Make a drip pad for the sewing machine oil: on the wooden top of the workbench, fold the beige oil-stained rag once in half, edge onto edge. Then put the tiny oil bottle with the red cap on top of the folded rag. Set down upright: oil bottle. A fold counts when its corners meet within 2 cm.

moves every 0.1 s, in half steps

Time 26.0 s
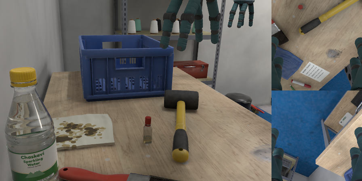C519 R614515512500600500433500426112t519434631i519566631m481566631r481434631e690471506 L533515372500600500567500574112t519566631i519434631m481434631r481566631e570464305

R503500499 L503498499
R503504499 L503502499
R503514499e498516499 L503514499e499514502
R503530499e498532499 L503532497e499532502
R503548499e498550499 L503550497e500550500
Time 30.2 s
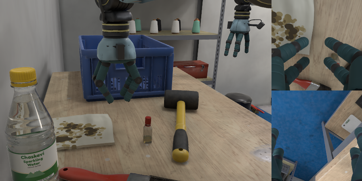C519 R614544512500600500433500426112t519434631i519566631m481566631r481434631e690500506 L494550386501600500596499527023t519520631i519480631m481480631r481520631e554486340

L466528511501514503500
L473530510
L481532507500504500500
L487534505
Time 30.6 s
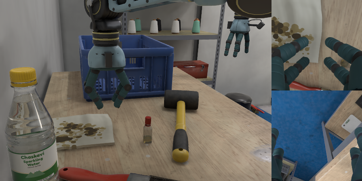C519 R614544512500600500433500426112t519434631i519566631m481566631r481434631e690500506 L488555388500600500598500521024t519520631i519480631m481480631r481520631e552489345

L492538503
L495538502
L497534501
L500530500
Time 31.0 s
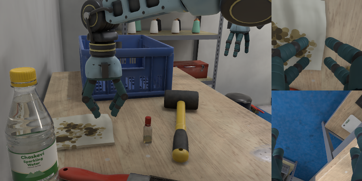C519 R614544512500600500433500426112t519434631i519566631m481566631r481434631e690500506 L487561388501600500598499521024t519520631i519480631m481480631r481520631e550492348

L503524499
L503520499
hold
hold
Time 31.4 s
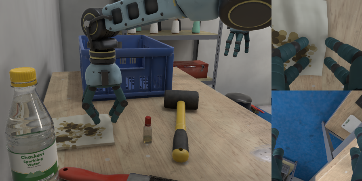C519 R614544512500600500433500426112t519434631i519566631m481566631r481434631e690500506 L486565388501600500598499521024t519520631i519480631m481480631r481520631e550494348

hold
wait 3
L505498498
hold
L505496498
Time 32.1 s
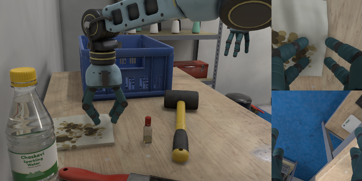C519 R614544512500600500433500426112t519434631i519566631m481566631r481434631e690500506 L487565388501600500598500521024t519520631i519480631m481480631r481520631e550494348

L505496498
hold
hold
hold
L503500499
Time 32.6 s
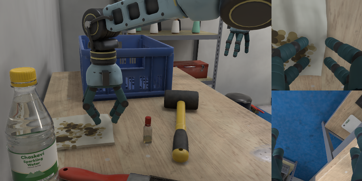C519 R614544512500600500433500426112t519434631i519566631m481566631r481434631e690500506 L487564388500600500598500521024t519520631i519480631m481480631r481520631e550494347

L503510497
L506520496501498503500
L506530496
L506532496
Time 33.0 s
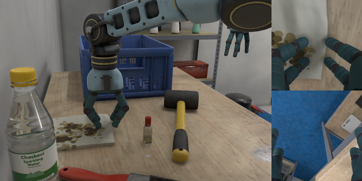C519 R614544512500600500433500426112t519434631i519566631m481566631r481434631e690500506 L487568388500600500598500522024t519520631i519480631m481480631r481520631e550494346

L505530498
L505524498
L503518499
L503514497
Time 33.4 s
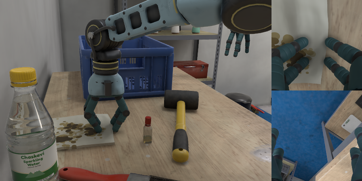C519 R615544512500600500433500426112t519434631i519566631m481566631r481434631e690500506 L487570388498600501598502522024t519520631i519480631m481479631r481520631e550495346

L503510499
L503508499
Lm500501501
L503506497
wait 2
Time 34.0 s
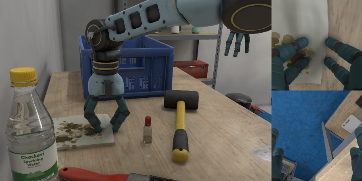C519 R614544512500600500433500426112t519434631i519566631m481566631r481434631e690500506 L487570388498600500598501522024t519520631i519480631m481480631r481520631e550495346

Li500501501m500501501
hold
Lt500496500i500504500m500505500r500495500
Li500505500
L503506499t500495500i500506500m500505500
Lt500495500i500505500m500505500r500495500
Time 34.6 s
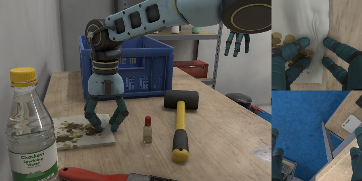C519 R614544512500600500433500426112t519434631i519566631m481566631r481434631e690500506 L487570388498600500598502522017t519516631i519483631m481482631r481516631e550495346

Li500505500m500505500r500495500
L505504498t500495500i500505500m500499500r500495500
Lt500495500i500505500m500499500r500495500
Li500506500r500495500
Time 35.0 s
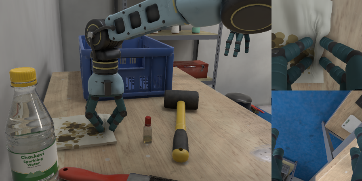C519 R614544512500600500433500426112t519434631i519566631m481566631r481434631e690500506 L487570388499600501598501522008t519511631i519487631m481484631r481511631e550495346

Lt500495500i500506500r500495500
Lt500495500i500506500r500495500
Lt500495500i500501499r500495500
Lt500494499r500495500
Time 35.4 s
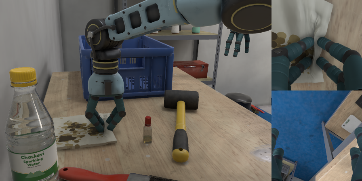C519 R614544512500600500433500426112t519434631i519566631m481566631r481434631e690500506 L488570388499600501598501522003t519507632i519488632m481483631r481506631e550495346

Lt500498499r500495500
Lt500494497i500511496m500507498r500492496
Lt500484491i500526487m500523490r500479486
Lt500476484i500538476m500535479r500468474
Lt500473482i500540472m500537476r500465471
hold
Lt500474483r500466472
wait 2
L505482498
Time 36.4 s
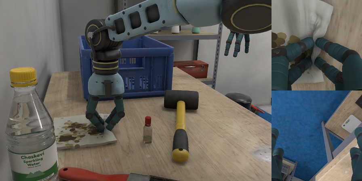C519 R614544512500600500433500426112t519434631i519566631m481566631r481434631e690500506 L488570388499600501598501522000t518505631i519489631m481486630r481503630e550495346

L509462500
L511440501
L513428501
L513428500
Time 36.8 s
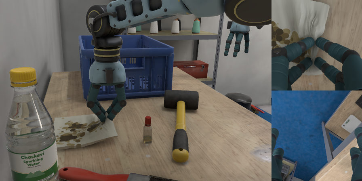C519 R614544512500600500433500426112t519434631i519566631m481566631r481434631e690500506 L489561388499600501598501522000t518505631i519489631m481486630r481503630e551492344

L511438501
L507460499
L504478500
hold
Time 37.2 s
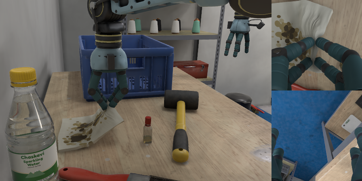C519 R614544512500600500433500426112t519434631i519566631m481566631r481434631e690500506 L490555388499600501598501522000t518505631i519489631m481486630r481503630e552489343

hold
hold
hold
L517498501
L531498505
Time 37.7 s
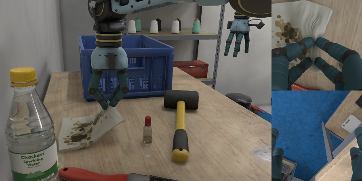C519 R614544512500600500433500426112t519434631i519566631m481566631r481434631e690500506 L490555388499600500598501522000t518505631i519489631m481486630r481503630e552489343

L541496508
L539496507
L529496504
hold
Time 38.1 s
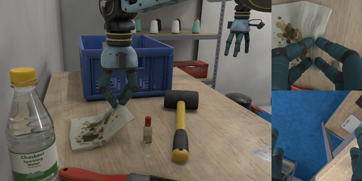C519 R614544512500600500433500426112t519434631i519566631m481566631r481434631e690500506 L496554390499600500598501522000t518505631i519489631m481486630r481503630e553487340

hold
hold
hold
L484498491498496499500
L464498482498492499500
